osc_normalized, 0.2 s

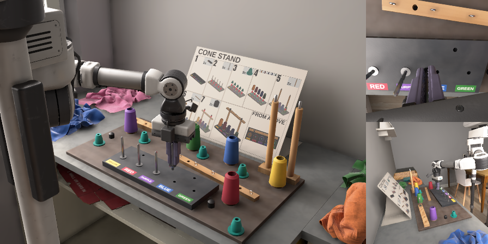R 626 4 84, 1 0 -100, 25 -97 0, 7. Base. Camera -161 -653 687, 71 56 -43, 63 -78 1

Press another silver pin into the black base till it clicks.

[-0.079, -0.092, 0.007, 0.000, 0.000, 0.000, 1.00, 0.000, 0.000, 0.000]
